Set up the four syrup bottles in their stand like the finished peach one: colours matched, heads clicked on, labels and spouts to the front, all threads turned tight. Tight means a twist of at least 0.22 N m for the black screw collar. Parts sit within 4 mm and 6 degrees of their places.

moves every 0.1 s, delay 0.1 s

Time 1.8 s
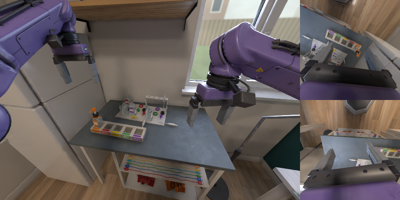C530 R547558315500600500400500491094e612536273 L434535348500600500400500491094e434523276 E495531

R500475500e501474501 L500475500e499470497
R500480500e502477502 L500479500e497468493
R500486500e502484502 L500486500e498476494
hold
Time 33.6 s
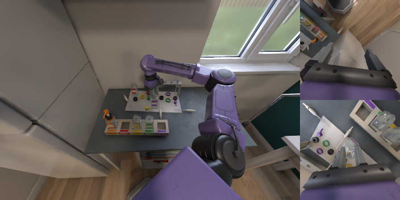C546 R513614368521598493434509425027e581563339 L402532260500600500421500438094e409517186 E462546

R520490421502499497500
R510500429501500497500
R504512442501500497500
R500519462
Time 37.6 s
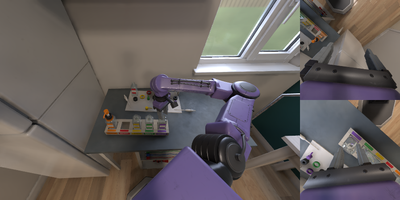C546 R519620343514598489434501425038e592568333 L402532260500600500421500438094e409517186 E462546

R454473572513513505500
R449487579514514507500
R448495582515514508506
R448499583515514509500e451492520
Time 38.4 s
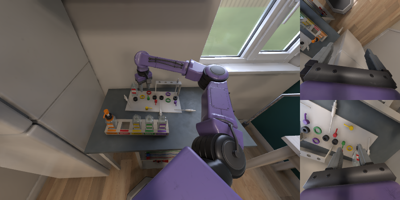C546 R487611393500599515414507450044e559560346 L402532260500600500421500438094e409517186 E462546

R449506581515514511500e431512507
R453513575513513511500
R460519566512511510500
R472522547509508507500
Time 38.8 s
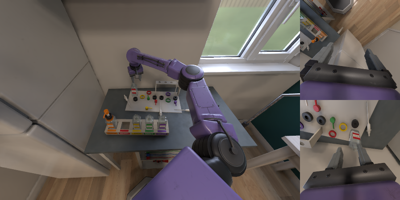C546 R471613418492595529406503465044e536564347 L402532260500600500421500438094e409517186 E462546

R483521529
R493516514504502502500
R498511507
hold
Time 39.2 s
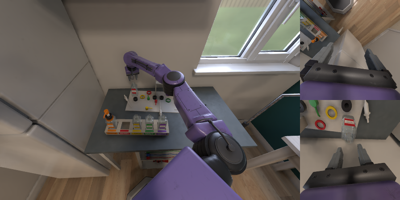C546 R465620427489593535405500470044e527569345 L402532260500600500421500438094e409517186 E462546

R500503501
hold
hold
hold
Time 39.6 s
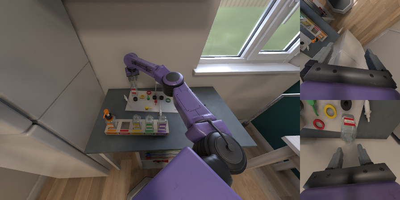C546 R465621428489593536405500470044e527569345 L402532260500600500421500438094e409517186 E462546

hold
R500509499
R500519497
R500525497
R501523498
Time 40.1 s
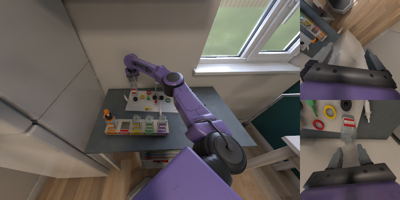C546 R465623428489593536405500470044e527570346 L402532260500600500421500438094e409517186 E462546

R501517499
R500510500
R500505500
hold
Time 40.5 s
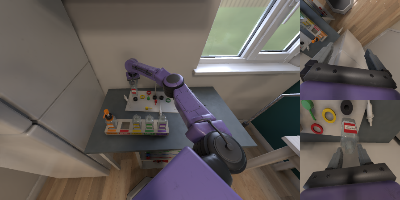C546 R465630427489593536405500470044e528572346 L402532260500600500421500438094e409517186 E462546

hold
hold
R500500500500500500478
hold
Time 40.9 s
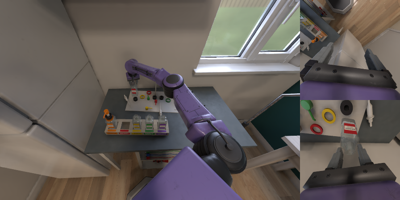C546 R465630427489593536405500470044e528572346 L402532260500600500421500438094e409517186 E462546

hold
hold
R500497499
R500485497
R499471492e510487502
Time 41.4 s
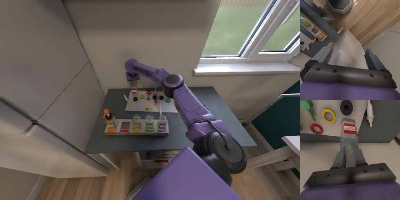C546 R465630427489593536405500470027e528571346 L402532260500600500421500438094e409517186 E462546

R496457473499499499500e524477502
R494453451498499498500e533473503
R492458431498499498500e539471502
R491470419497499497500e534475500
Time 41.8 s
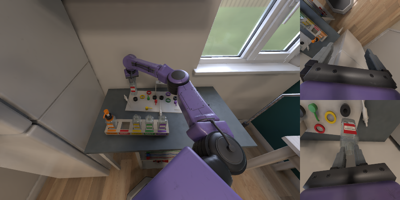C546 R464617418490593535405501469027e537564347 L402532260500600500421500438094e409517186 E462546

R490482413496498497500
R490490411496498497500
R490494410496498497500
R490496409496498497500e504482495
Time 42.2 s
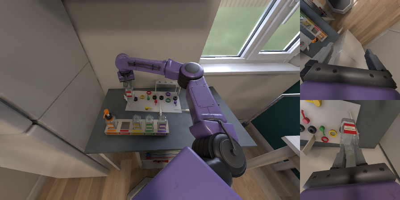C546 R461611390492594532405503468027e545556346 L402532260500600500421500438094e409517186 E462546

R490499409496499496500e497484495
R490502411496499496500e490485495
R490509419496499497500e486487495
R492516431497498498500e484491496
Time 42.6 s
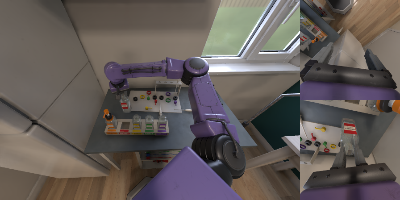C546 R457611362495596528406505466027e543551344 L402532260500600500421500438094e409517186 E462546

R494520451e486498498
R497520471498499499500
R499515487499500499500
R500510495
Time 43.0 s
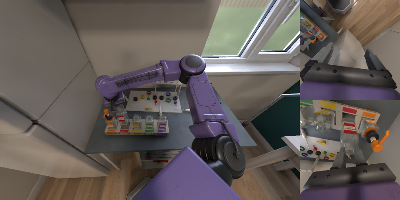C546 R456616346496596526407506465027e540551344 L402532260500600500421500438094e409517186 E462546

hold
hold
hold
hold
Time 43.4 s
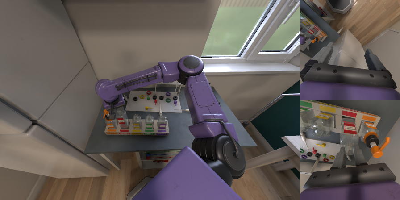C546 R456618345496597526407506465027e539551344 L402532260500600500421500438094e409517186 E462546

hold
R501505500
R501510500500501499500
R499511502500501500500
R498507503501501501500
